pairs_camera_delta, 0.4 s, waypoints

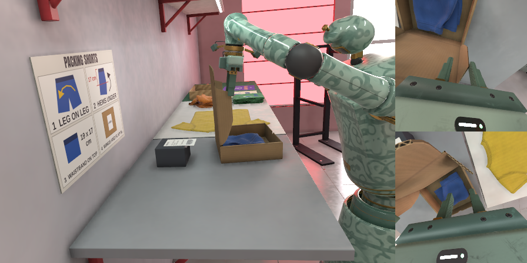R 135 -207 1236, -7 95 32, 27 -29 92, 37. L 112 -138 1025, -7 96 28, 6 28 -96, 38. Base. Camera 435, -7 -95 -29

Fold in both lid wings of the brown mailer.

R: position x=+0 y=-28 z=-3 rotation rx=-3.0 ry=-4.6 rz=+2.6 | L: position x=+1 y=-24 z=-11 rotation rx=+3.2 ry=+2.1 rz=+4.0 grip=-1 | base forward=+0 left=+0 turn_left=+0.0
